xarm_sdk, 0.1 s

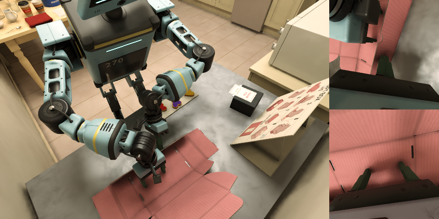R 653 -147 816, 16 2 -99, 12 -99 0, 80. L 568 -68 854, 49 -13 -86, -87 -12 -48, 0. Base. Camera 912 -232 1555, -55 31 -77, 52 85 -3
right.set_servo_cartesian([652.7, -146.8, 816.1, -180.0, -9.0, 6.8])
right.set_gripper_position(617)
left.set_servo_cartesian([568.1, -67.8, 854.5, -151.1, -9.9, -87.9])
left.set_gripper_position(0)
base.move(0.0, 0.0, 0.0)

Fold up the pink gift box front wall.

right.set_servo_cartesian([650.9, -147.2, 802.2, -179.9, -8.4, 7.1])
right.set_gripper_position(618)
left.set_servo_cartesian([581.4, -65.6, 845.2, -154.8, -9.6, -87.1])
left.set_gripper_position(34)
base.move(-0.1, 0.0, 0.0)
